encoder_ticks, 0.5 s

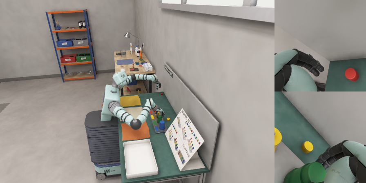R joints 67 78 -34 124 92 -100 89, 543 -253 80, 1 -1 -100, 100 0 1, 32, tips 12 15 104, 18 60 105, 4 59 105. L joints 94 69 -65 85 93 -110 116, 667 351 95, 0 0 -100, -70 -72 0, 48, tips 13 -9 105, 17 -70 105, 4 -70 105. Torso joints 124. Base. Camera 189 -1733 1131, 8 89 -45, 99 -12 -4
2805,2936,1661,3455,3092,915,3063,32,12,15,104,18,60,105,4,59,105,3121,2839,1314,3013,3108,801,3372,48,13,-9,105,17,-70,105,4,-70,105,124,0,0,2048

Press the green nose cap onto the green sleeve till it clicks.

2798,2929,1656,3452,3079,920,3061,17,16,44,95,17,40,99,4,49,102,3122,2836,1314,3008,3108,801,3369,48,13,-9,105,17,-70,105,4,-69,105,124,0,0,2048
